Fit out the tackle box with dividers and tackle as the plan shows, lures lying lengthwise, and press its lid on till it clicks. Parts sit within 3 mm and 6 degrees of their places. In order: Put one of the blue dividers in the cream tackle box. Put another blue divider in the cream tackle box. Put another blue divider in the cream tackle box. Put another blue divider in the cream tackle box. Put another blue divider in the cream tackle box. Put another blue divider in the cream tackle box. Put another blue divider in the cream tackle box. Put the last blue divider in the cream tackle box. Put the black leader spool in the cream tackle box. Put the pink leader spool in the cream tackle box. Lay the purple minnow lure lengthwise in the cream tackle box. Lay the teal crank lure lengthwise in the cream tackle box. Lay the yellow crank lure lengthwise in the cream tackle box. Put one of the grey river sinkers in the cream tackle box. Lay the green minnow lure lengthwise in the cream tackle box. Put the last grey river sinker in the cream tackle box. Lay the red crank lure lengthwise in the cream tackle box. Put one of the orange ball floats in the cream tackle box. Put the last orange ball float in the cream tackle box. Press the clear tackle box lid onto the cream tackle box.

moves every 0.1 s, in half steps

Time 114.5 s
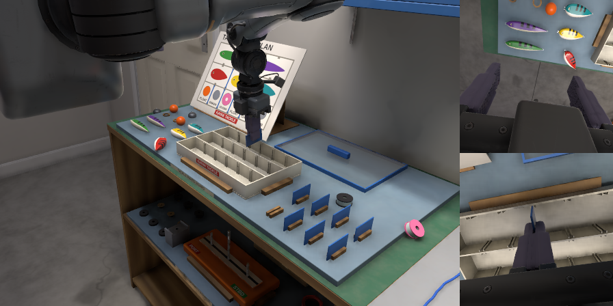C527 R517609490510599508563500422001e533509421 L441559541500600500562500422094e370466532

R495510497
R498508498497500503500
R500506500491500508500
R500506500490500512500
R500510502492500512500
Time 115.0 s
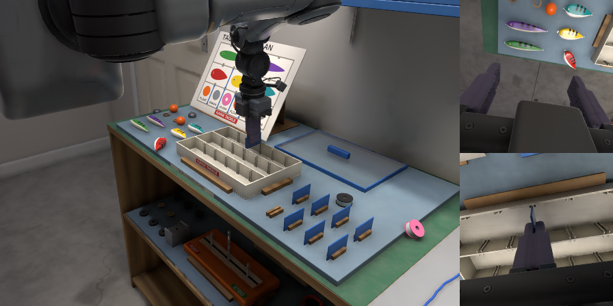C527 R517611489503600503563500422001e532511422 L441559541500600500562500422094e370467532

R502518502495500507500
R502524502497500503500
R500528500
R500528500
R500520500
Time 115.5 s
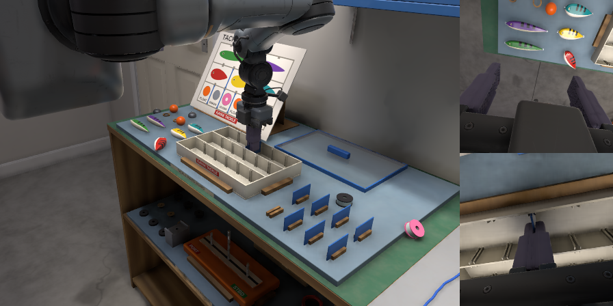C527 R517618489501600501563500422001e531516424 L441559541500600500562500422094e370467532

R502512502
R502506502
R500502500
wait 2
R500502500500500500511
hold
R500500500
